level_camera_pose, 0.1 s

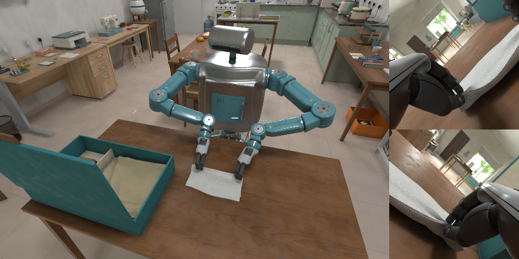R 14 748 698, -11 93 -36, -29 -38 -88, 3, tips 15 41 123, 20 59 125, 4 58 125. L 184 749 639, -19 93 -33, 47 38 80, 1, tips 17 -43 122, 22 -59 125, 4 -58 124. Base. Camera 1592, -1 60 80, 100 2 0
R504687424489593464471462412003t500500500i500500500m500500500 L546687410481593467547538580001t500500500i500500500m500500500 B500500500

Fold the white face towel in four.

R504689427487591461471459413000t503516493i500487495m501494497 L547689412480591464546541579000t501486494i499513496m500504498
